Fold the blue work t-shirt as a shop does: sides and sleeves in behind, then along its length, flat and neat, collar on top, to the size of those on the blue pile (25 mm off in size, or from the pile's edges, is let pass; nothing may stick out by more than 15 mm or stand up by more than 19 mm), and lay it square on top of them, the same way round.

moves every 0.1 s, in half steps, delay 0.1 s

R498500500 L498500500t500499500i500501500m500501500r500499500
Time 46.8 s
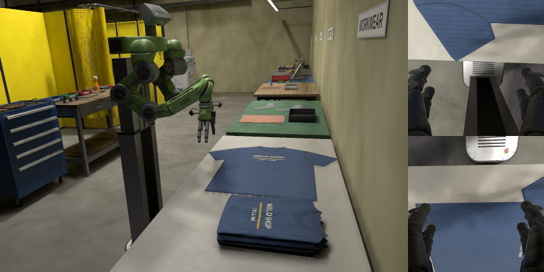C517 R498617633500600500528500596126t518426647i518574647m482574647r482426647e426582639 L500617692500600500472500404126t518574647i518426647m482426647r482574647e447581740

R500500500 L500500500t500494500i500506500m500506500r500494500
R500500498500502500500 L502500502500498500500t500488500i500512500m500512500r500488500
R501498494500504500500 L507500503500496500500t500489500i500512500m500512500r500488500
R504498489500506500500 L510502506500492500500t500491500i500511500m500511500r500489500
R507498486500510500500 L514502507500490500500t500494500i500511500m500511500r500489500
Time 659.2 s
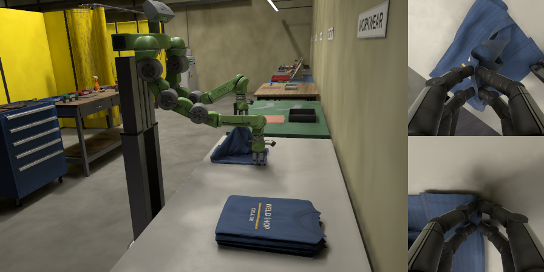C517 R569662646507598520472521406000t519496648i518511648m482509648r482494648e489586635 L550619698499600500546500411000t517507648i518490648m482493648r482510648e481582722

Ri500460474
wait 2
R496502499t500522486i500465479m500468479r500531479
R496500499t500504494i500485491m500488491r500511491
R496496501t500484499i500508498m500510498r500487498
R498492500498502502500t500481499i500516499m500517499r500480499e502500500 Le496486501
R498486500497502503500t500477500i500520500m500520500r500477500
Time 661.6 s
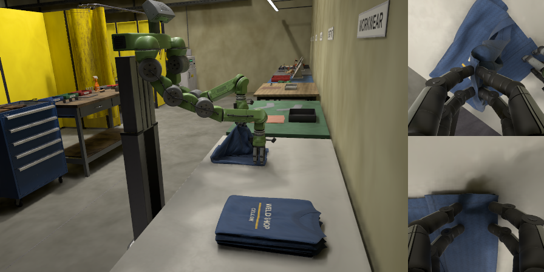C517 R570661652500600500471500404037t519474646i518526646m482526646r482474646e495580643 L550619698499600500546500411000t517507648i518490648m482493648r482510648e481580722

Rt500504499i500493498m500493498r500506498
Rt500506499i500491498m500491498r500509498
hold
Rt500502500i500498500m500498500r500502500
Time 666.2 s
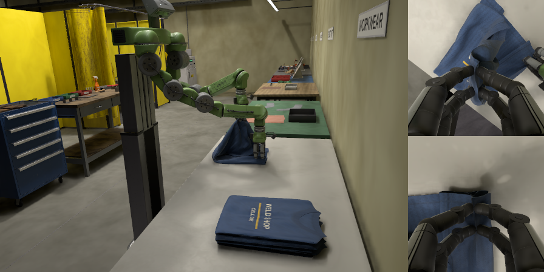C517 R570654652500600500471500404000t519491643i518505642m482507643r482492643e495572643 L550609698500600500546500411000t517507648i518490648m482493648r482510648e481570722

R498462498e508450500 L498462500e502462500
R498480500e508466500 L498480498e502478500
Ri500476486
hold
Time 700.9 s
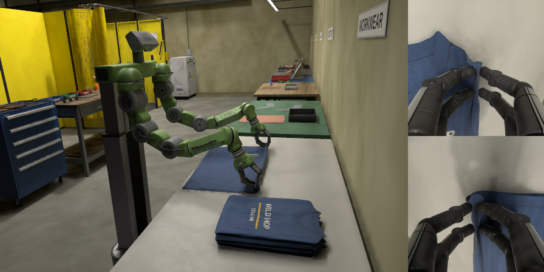C517 R551657570546588489414547522015t518483646i518514646m482514645r482486646e455622609 L591657711546588488585453478014t518517646i518487646m482487646r482515646e487620723

Rt500492500i500511500m500511501r500489500 Lt500509500i500489500m500488500r500511500
Rt500499500i500503500m500503500r500497500 Lt500501500m500497500r500503500
Rr500501500
Lr500498500
Ri500499500m500499500
hold
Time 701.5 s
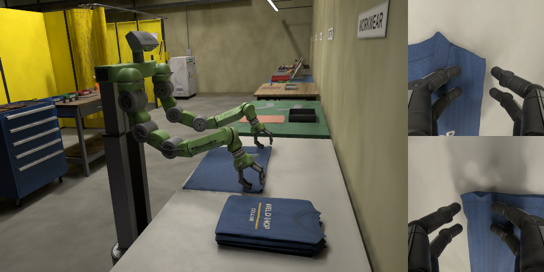C517 R551657570546588489415547522043t518471647i518529647m482529646r482470646e455622609 L591657711546588488585453478042t518529647i518471646m482471647r482529647e487620723

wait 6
R498496500 L498496500
R498492500 L498492500500500502500
R496484501 L496486501
R496478501 L494480501
R494472501498500502500 L492472502
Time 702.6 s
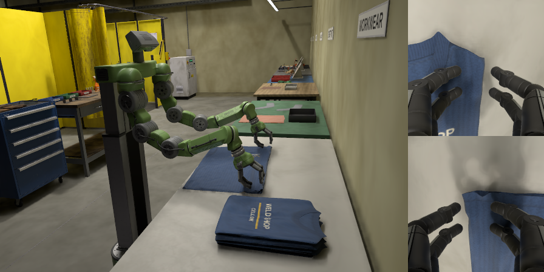C517 R551655570546588489415547522043t518471647i518529647m482529646r482470646e455621609 L590655711545589489586454478042t518529647i518471646m482471647r482529647e487620723

R492466502 L493466504498500502500
R489464505501500504500 L491464504499500504500
R487464505501502504500 L487466505501500504500
R484470503501502504500 L483470506501500504500
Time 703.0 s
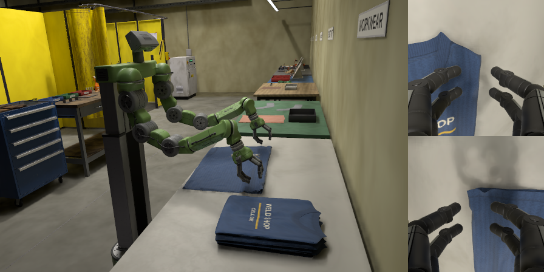C517 R550648571544589488414545522043t518471647i518529647m482529646r482470646e456619608 L589648712543589488587455478042t518529647i518471646m482471647r482529647e488617723

R480478504501500504500 L479478509501500506500
R475484508501500506500 L474484510502500508500
R470488511502500510500 L468486511502500508500
R462488512503500512500 L460488515502500510500
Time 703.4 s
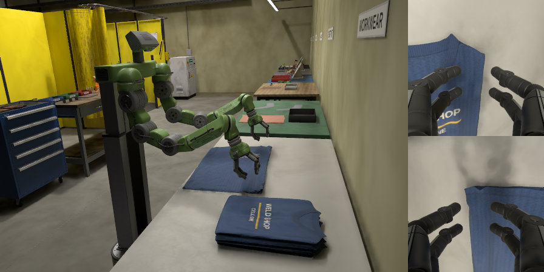C517 R545644572540591489412542523043t518471647i518529647m482529646r482471646e456618609 L584644714540591489588459478042t518529647i518471646m482471647r482529647e488616724

R456488514503500512500 L453490519503502512500
R450490517505500511500 L445490520503502514500
R447492518505500513500 L441490521505500513500
R443494519503500516500 L439492522505500515500
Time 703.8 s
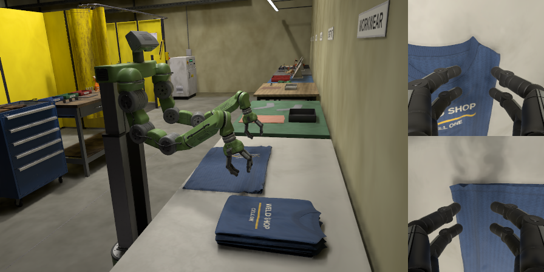C517 R536642575533594491409534524043t518471647i518529647m482529646r482471646e453617610 L574642717532594491591466476042t518529647i518471646m482471647r482529647e484616725

R443496519503500516500 L437494522503500516500
R445498518503500516500 L439496522503500516500
R447498518503500516500 L441498521503500516500
R450500517505500513500 L445502518503500514500
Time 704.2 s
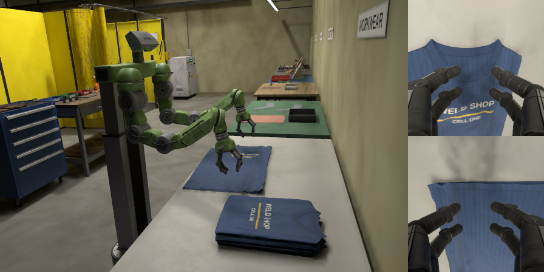C517 R524641579523597493406524525043t518471647i518529647m482529646r482471646e448616612 L561641722523597494594476476042t518529647i518471646m482471647r482529647e478615726

R452504517505500513500 L447504518503500514500
R452508515503498514500 L447506520505500513500
R454508514503498512500e474484512 L449508519505498511500e486494501
R456510514503498512500 L452510517503498512500
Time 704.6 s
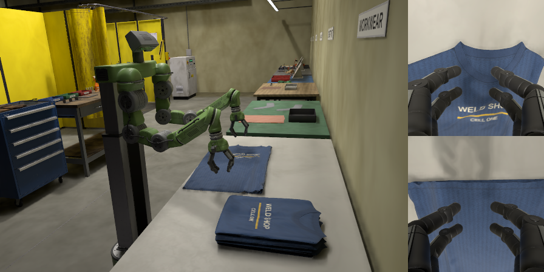C517 R514642583514599496404515524043t518471647i518529647m482529646r482471646e443614614 L550642726514599496596485475042t518529647i518471646m482471647r482529647e472613727

R458510513503498512500 L454512514502500510500
R462514512502500510500 L456514514502500510500
R466512512502500508500 L460510513502498510500
R468512511502498508500 L464512512502498510500
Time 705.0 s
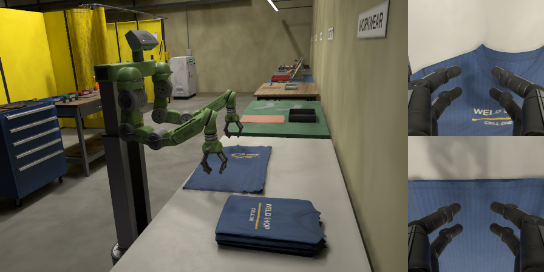C517 R506645585507600497403508524043t518471647i518529647m482529646r482471646e437612617 L541645729507600498597492476042t518529647i518471646m482471647r482529647e466613728

R471512508502498508500 L468512511502498508500
R475510508502500508500 L472510510501500506500
R477508507501500506500 L475508509501500506500
R481506506501498504500 L479508507
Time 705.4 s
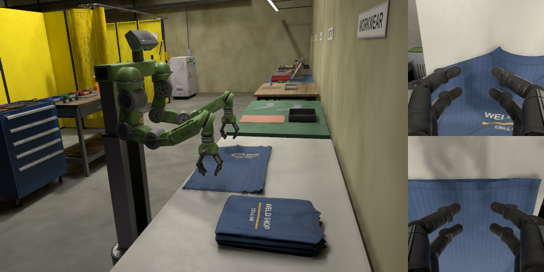C517 R500647587502600499403503523043t518471647i518529647m482529646r482471646e433612619 L534647732502600499597498477042t518529647i518471646m482471647r482529647e461613728

R485508505501498504500 L482506504501500504500
R491504504e498502500 L488502503e492488500
R492502502 L492502502
hold
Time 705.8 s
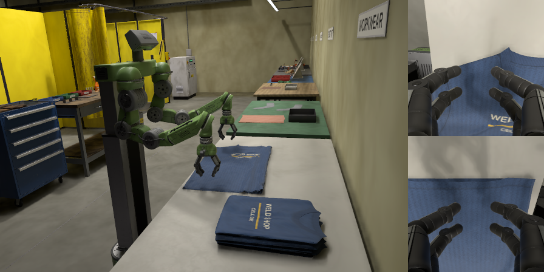C517 R497649588500600499403500522043t518471647i518529647m482529646r482471646e432612620 L531649732500600499597500477042t518529647i518471646m482471647r482529647e459612728

hold
hold
R500500498 L500500498
R499504496502502500500 L499502496
R499508494 L501508494
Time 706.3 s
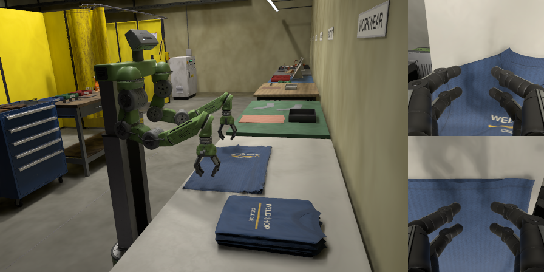C517 R497649588500600499403500522043t518471647i518529647m482529646r482471646e431612620 L531649732500600499597500477042t518529647i518471646m482471647r482529647e458611728

R498510490500502500500 L504512489
R497514488500502500500 L505516487502502500500
R497518488500502500500 L505518487
R498522490500502500500 L505522487500502500500
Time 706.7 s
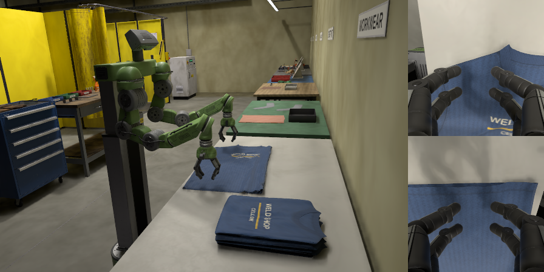C517 R497652586500600500403500524043t518471647i518529647m482529646r482471646e432614619 L532652730500600500597500476042t518529647i518471646m482471647r482529647e459613728

R498524490500502500500 L504522489500502500500
R496524493 L502522491e502508498
R497522495 L501524494500502500500e498506498
R498522498 L499522496
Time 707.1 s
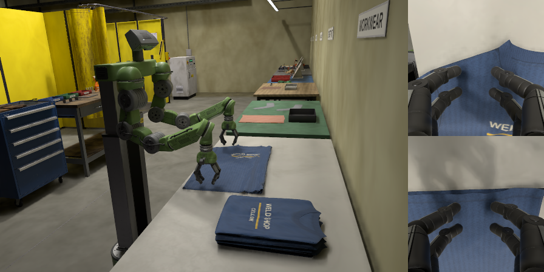C517 R497657584500600500403500525043t518471647i518529647m482529646r482471646e432617618 L533657728499600500597501475042t518529647i518471646m482471647r482529647e460616727

R498518498 L500518498
R498512500 L500512500
R498508500 L498508500
hold
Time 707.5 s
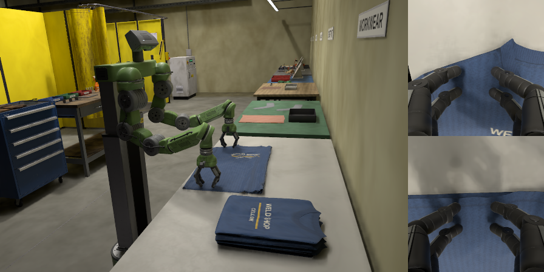C517 R497661584500600500403500525043t518471647i518529647m482529646r482471646e432620618 L534661727499600500597501474042t518529647i518471646m482471647r482529647e459618727

L498500500
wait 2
R498500500 L498500500
R498502500 L498504500
R498504500 L498506500
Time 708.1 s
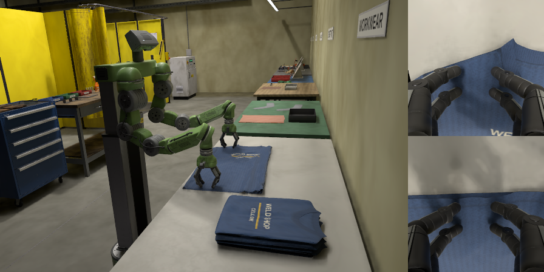C517 R497661584500600500403500525043t518471647i518529647m482529646r482471646e432621618 L534661727500600500597501474042t518529647i518471646m482471647r482529647e459618727

R498504500 L498508500
L498508500
R498502500 L498508500500502500500
R498504500
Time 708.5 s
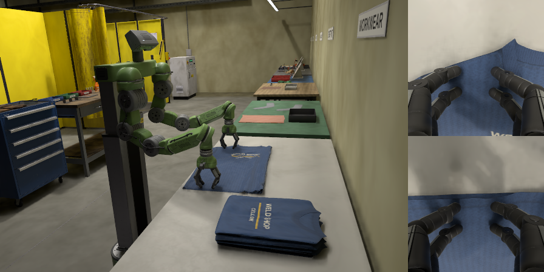C517 R497662584500600500403500525043t518471647i518529647m482529646r482471646e431621618 L534662727500600500597500474042t518529647i518471646m482471647r482529646e459619727

R500504500
R500504500 Lm500501500
hold
L498508500t500501500
Li500501501r500501501
hold
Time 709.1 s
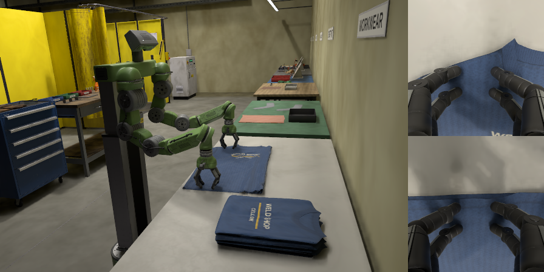C517 R497662584500600500403500525042t518471647i518529646m482529646r482471646e432622618 L534663727500600500596500474042t518529646i518471647m482471646r482529646e459619727

Rr500501501
Rm500500501
Rt500505500i500495500m500496500r500505500 Lt500496500i500506500m500504500r500495500
R498506500m500495500r500505500
Rt500505500m500495500r500506500 L498506500t500495500m500504500
R498506502t500505500i500496500m500495500r500505500 Lt500496500i500505500m500504500r500495500
Rt500505500i500496500m500495500r500505500 Lt500496500i500505500m500504500
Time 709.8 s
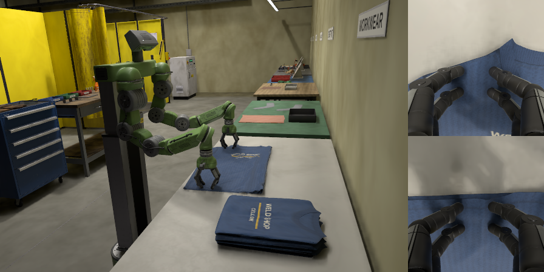C517 R497662583500600500403500525034t518475647i518525646m482526646r482475647e432622618 L534663727500600500596500474033t518525646i518476647m482474646r482525646e459619727

Rt500505500i500496500m500495500r500505500 Lt500496500i500505500m500504500r500496500
Rt500505500i500496500m500496500r500505500 L496508501t500496500i500505500m500504500r500496500
Rt500505500i500496500m500496500r500505500 Lt500496500i500505500m500504500r500496500
Rt500505500i500496500m500496500r500505500 Lt500496500i500505500r500496500
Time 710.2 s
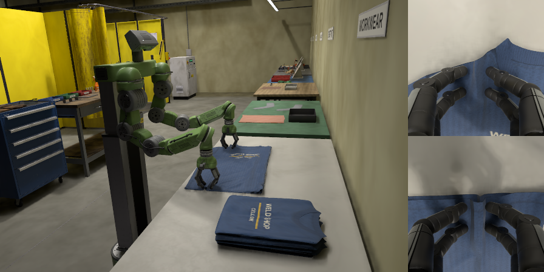C517 R497663584500600500403500525024t518481647i518521646m482521646r482480646e432622618 L534663727500600500596500474024t518521646i518481646m482478646r482522646e459619727

Rt500505500i500496500m500496500r500504500 L498506500t500496500i500505500m500503500
Rt500505500i500496500m500496500r500504500 Lt500496501i500504501m500503501r500496501
Rt500505500m500496500r500504500 Lt500496501i500504501m500503501
Rt500504500i500496500m500496500r500504500 L496508501t500496500i500505500m500504500r500496500
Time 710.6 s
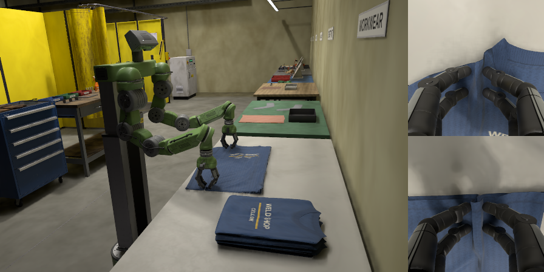C517 R497663584500600500403500525014t518487646i518517646m482517646r482485646e431622618 L534663727500600500596500474014t518516646i518486647m482481646r482518646e459619727

Rt500505500m500496500r500504500 Lt500494500i500506500m500505500r500495500
R498508500i500496500m500496500r500504500 L496508501t500494500i500506500m500505500r500495500
Rt500505500i500496500m500496500r500504500 Lt500495500i500506500r500496500
R496506501t500505500i500496500m500495500r500505500 Lt500494499i500506499m500504500r500495500
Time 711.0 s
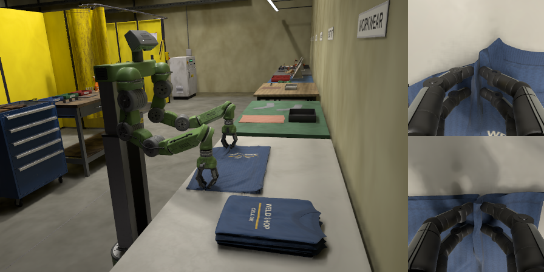C517 R497663584500600500403500525006t518492647i518514646m482514646r482488646e432622618 L534662727500600500596500474004t518511647i518490647m482486646r482513646e459619727

Rt500505500i500495500r500505500 L498508500t500499499i500502499m500505500r500495500
Rt500501500i500495500m500495500r500505500 Lm500505500r500495500
Ri500494500m500494500r500506500 Lt500499499m500505500r500495500
Ri500498499m500493499r500506499 Lm500506500r500494500
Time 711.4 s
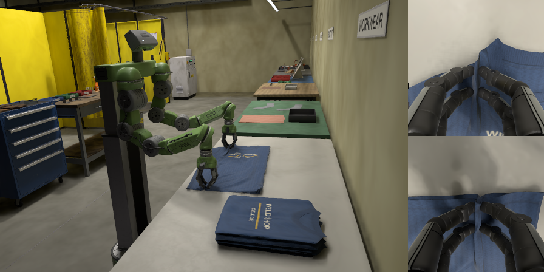C517 R497662584500600500403500525003t518494648i518513647m482512647r482492647e432622618 L534662727500600500596500474003t518510647i518491647m482489647r482509647e459619727

Rt500501499m500497499r500507499 Lm500502499r500498499
Rt500508496i500489495m500490495r500510495 Lt500490496i500515493m500515493r500485493
R498508500t500517491i500476488m500477487r500523487 L498508500t500480490i500528484m500527484r500473484
R498506500t500525486i500465480m500465479r500534478 Lt500474486i500536477m500535478r500465477
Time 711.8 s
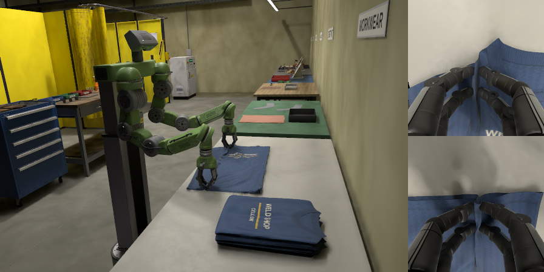C517 R497662584500600500403500525003t518493647i518512647m482511648r482493648e432621618 L534662727500600500596500474002t518510647i518491647m482490647r482508647e459619727

Rt500525485i500463478m500463477r500535476 Lt500475486m500535478
R498506502
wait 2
L496508501
hold
R498508500
hold
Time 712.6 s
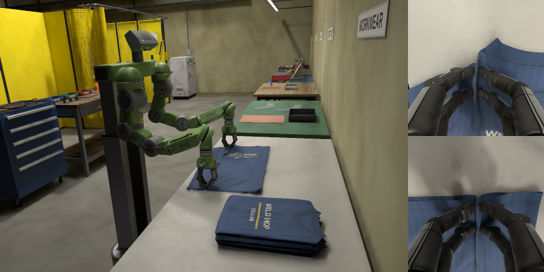C517 R497662583500600500403500525001t518495646i518512647m482510647r482494647e432622618 L534663727500600500596500474001t518509646i518491647m482491646r482508646e459619727

hold
R498506500
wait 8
L498506502
R498508502
L498508500
R498506500
hold
hold
R498504502 L496504501
R498496502e500494500 L496498501e498494500
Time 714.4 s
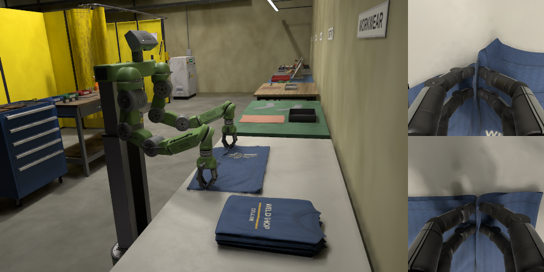C517 R497662584500600500403500525001t518495646i518511647m482510647r482494647e432622618 L534662727500600500596500474001t518509646i518491647m482491646r482508646e459619727

R498486500e500482500 L498486502e500482500
R498470500e500470500 L498472502e500470500
R496458501e500460500 L496458501e500460500
R496448501e502452500 L496448501e502454500
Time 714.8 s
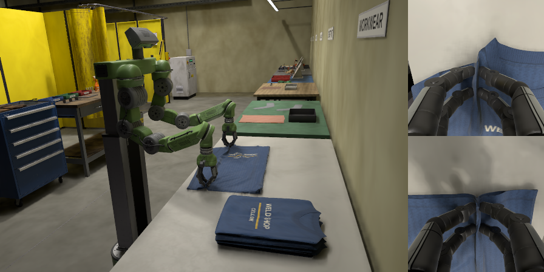C517 R497658584500600500403500525001t518495646i518511647m482510647r482494647e431618618 L534659727499600500596501474001t518509646i518491647m482491646r482508646e459616727

R498444500e503448497 L498442500e504448499
R498446500e503450497 L498446500e504450499
R498454500e502454500 L498454500e502454500
R498454500e502454500 L498454500e502454500
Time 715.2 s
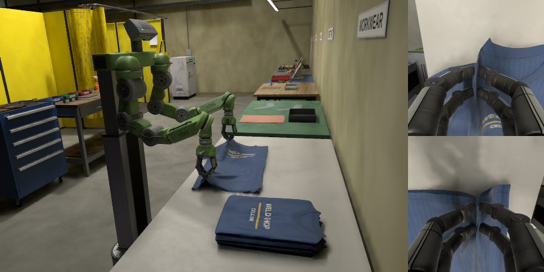C517 R497647584500600500403500525001t518495646i518511647m482510647r482494647e431608618 L533647727500600500596500474001t518509646i518491647m482491646r482508646e459605727

R498452500e502454498 L498454500e502454500
R498452500e502454498 L498454500e502454500
R498454500e502454498 L498454500e502456500
R498456500e502456498 L498454500e502454500
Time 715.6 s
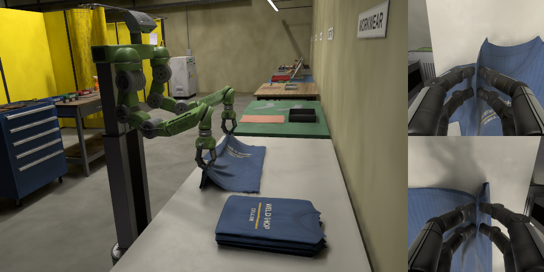C517 R497637584500600500403500525001t518495646i518511647m482510647r482494647e431598618 L534638727500600500596501474001t518509646i518491647m482491646r482508646e459596727

R498456500e502456498 L498454500e502456500
R498456500e502456498 L498456500e502456500
R498456500e502456498 L498456500e502456500
R498454500e502456498 L498456500e502456500
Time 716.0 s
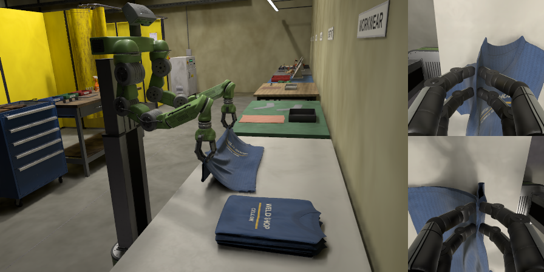C517 R497628584500600500403500525001t518495646i518511647m482510647r482494647e431588618 L534628727500600500596501474001t518509646i518491647m482491646r482508646e459586727

R498456500e502458498 L498456500e502458500
R498458500e502458498 L498458500e502460500
R498460500e502460498 L498458500e502460500
R498458500e502460498 L498458500e502458500
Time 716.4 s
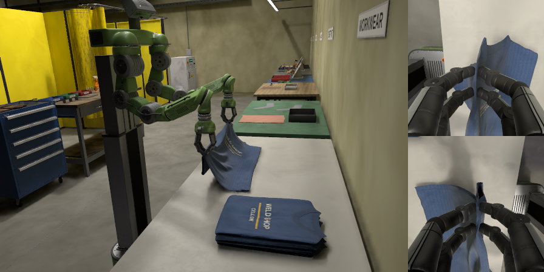C517 R497619584500600500403500525001t518495646i518511647m482510647r482494647e431579618 L534619727500600500596500474001t518509646i518491647m482491646r482508646e459577727

R496460501e502460498 L498460500e502460500
R496466501e500464500 L498468500e500464500
R498478500e500472500 L498476502e500472500
R498488500
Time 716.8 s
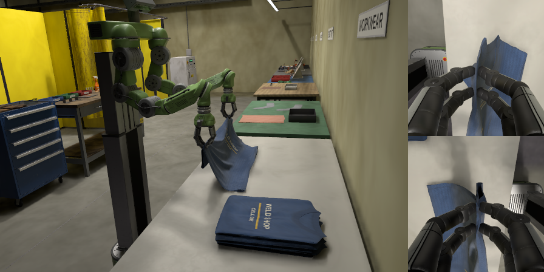C517 R497612584500600500403500525001t518495646i518511647m482510647r482494647e431571618 L534612727500600500596501474001t518509646i518491647m482491646r482508646e459569727

R498496500 L498496500
Re502500500 Le500500500
hold
hold
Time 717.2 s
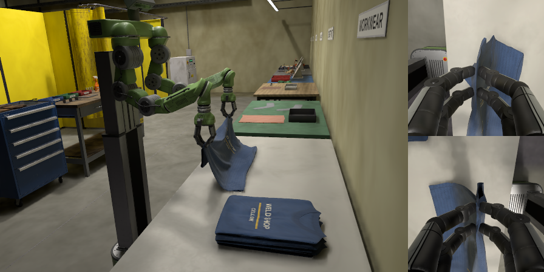C517 R497611584500600500403500525001t518495646i518511647m482510647r482494647e431569618 L534611727500600500596500474001t518509646i518491647m482491646r482508646e459567727

hold
R496496501 L496494501
R496492501 L496492501500500498500
R496486501499500496500 L496486501499500496500
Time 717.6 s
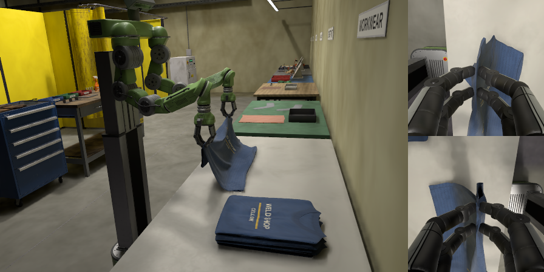C517 R497611584500600500403500525001t518495646i518511647m482510647r482494647e431569618 L533611727500600500596500474001t518509646i518491647m482491646r482508646e459567727

R496482499 L497480503499500496500
R496476499499502494500 L495474503499500494500
R494472501498502492500 L494472501499500494500
R492466502498500492500 L494468501496500493500
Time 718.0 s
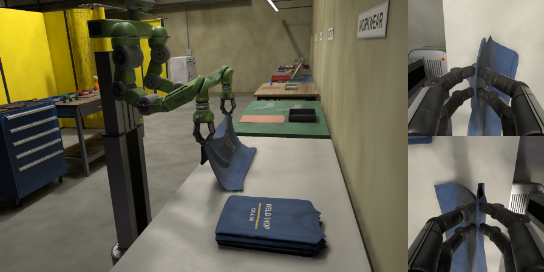C517 R496607583503600499403504526001t518495646i518511647m482510647r482494647e430569619 L533607727503600500596497474001t518509646i518492647m482491646r482508646e457566727

R490464500498500492500e489486505 L492464502496500491500
R490460500498500490500e485486505 L490460502498500490500
R490458500497500488500e481488508 L488458503498500490500e492492500
R488458501497500488500 L489456505497498488500e486502501
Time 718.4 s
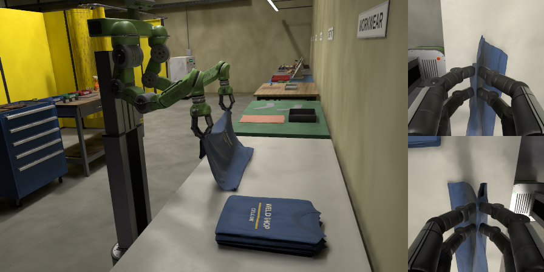C517 R495599584510599497404511526001t518495646i518511647m482510647r482494647e427566620 L532599728510599498596490474001t518509647i518492647m482491646r482508646e454564727

R486458503497500488500 L489456505497498486500e484500501
R486456503497500486500 L489456505497500486500e482496502
R484458501497500486500 L488458503495500487500e484496501
R484458501497500486500 L488458503495500487500e484496501
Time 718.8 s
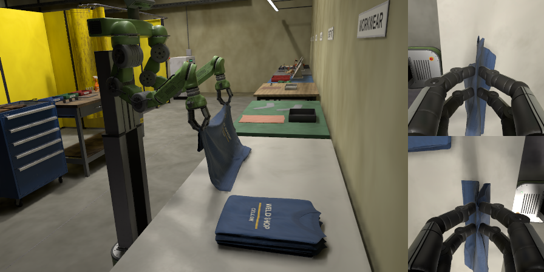C517 R493590584520598495405520525001t518494647i518511647m482510647r482494647e423565622 L530590728520598495595480475001t518509647i518492647m482491646r482508646e450564727

R484460503497500488500 L486460503495500489500e484498500
R484464503497500488500i500464478 L487464505497500488500e484498500
R484468503497500488500 L489468505497500488500e482498500
R484470501496500491500 L488472503498500490500
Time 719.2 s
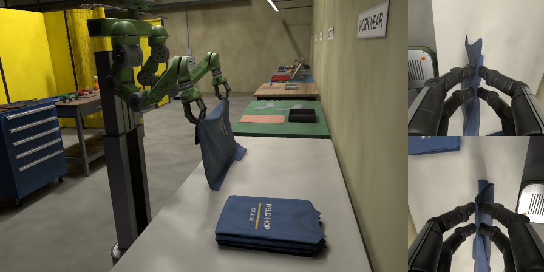C517 R490583584529596493408530525001t518494647i518511647m482510647r482494647e419565624 L528583729529596493592471476001t518509647i518492646m482491646r482508647e446564728

R484474503496500491500 L489474505498498490500
R486480503498500492500 L491478504498498492500
R490484502501500494500 L492484502497500495500
R494488499499500496500 L494488501
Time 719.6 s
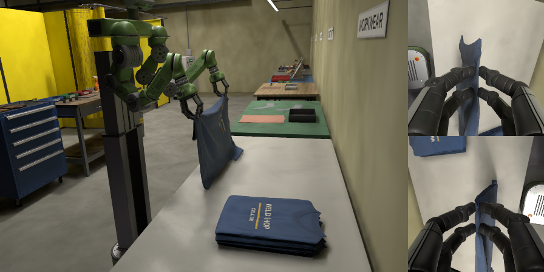C517 R488578585535593491410536524001t518494647i518511647m482510647r482494647e416565625 L527577729535593492591464477001t518509647i518492646m482492646r482508647e443564728

R494492501 L494492501499500496500
hold
hold
hold
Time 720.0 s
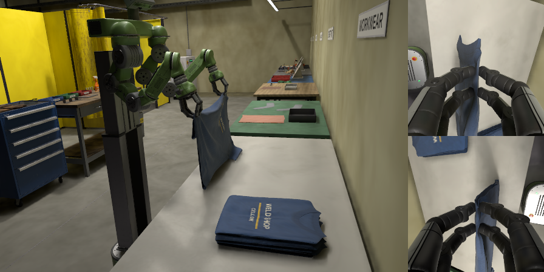C517 R487576585536593491410537524001t518494647i518511647m482510647r482494647e415565626 L526576729536593491590462477001t518509647i518492646m482492646r482508647e442564728

R498498498500500498500
Le507506503
hold
hold
